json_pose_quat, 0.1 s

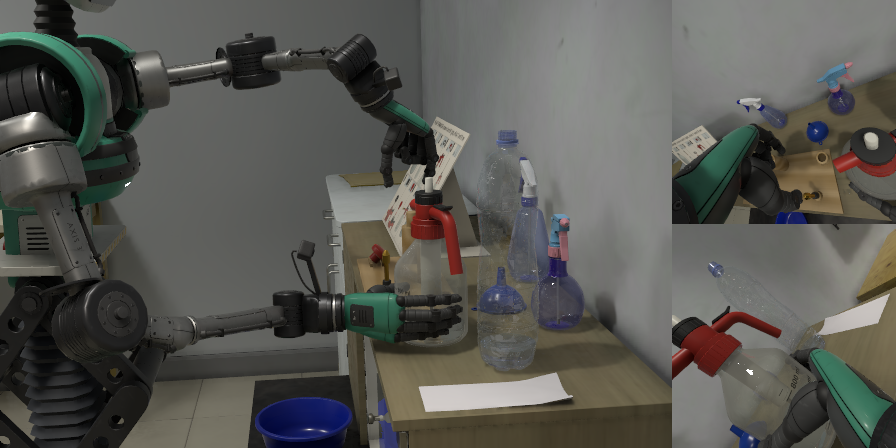R 567 -75 932, 87 49 0, 49 -87 1, 96, tips 14 -16 120, 21 108 122, 4 108 124, -12 107 121, -27 104 103. L 556 46 1099, -7 1 -100, -92 -39 6, 37, tips 15 -10 124, 15 -82 125, 6 -43 74, -10 -40 66, -22 -39 59. Base. Camera 363 -1371 1331, 5 98 -21, 100 -6 -5
{"right": {"position": [0.567, -0.075, 0.932], "rotation": [0.175, -0.683, -0.186, -0.684], "gripper": 0.096, "thumb": [0.014, -0.016, 0.120], "index": [0.021, 0.108, 0.122], "middle": [0.004, 0.108, 0.124], "ring": [-0.012, 0.107, 0.121], "little": [-0.027, 0.104, 0.103]}, "left": {"position": [0.556, 0.046, 1.099], "rotation": [0.014, 0.833, -0.553, -0.033], "gripper": 0.037, "thumb": [0.015, -0.010, 0.124], "index": [0.015, -0.082, 0.125], "middle": [0.006, -0.043, 0.074], "ring": [-0.010, -0.040, 0.066], "little": [-0.022, -0.039, 0.059]}, "base": [0.000, 0.000, 0.000]}

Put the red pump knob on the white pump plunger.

{"right": {"position": [0.567, -0.076, 0.933], "rotation": [0.176, -0.683, -0.184, -0.684], "gripper": 0.094, "thumb": [0.015, -0.007, 0.122], "index": [0.020, 0.102, 0.124], "middle": [0.004, 0.106, 0.124], "ring": [-0.012, 0.104, 0.122], "little": [-0.028, 0.103, 0.104]}, "left": {"position": [0.548, 0.099, 1.076], "rotation": [0.017, 0.875, -0.481, -0.047], "gripper": 0.028, "thumb": [0.016, -0.023, 0.123], "index": [0.016, -0.070, 0.124], "middle": [0.006, -0.043, 0.073], "ring": [-0.010, -0.040, 0.065], "little": [-0.021, -0.039, 0.058]}}
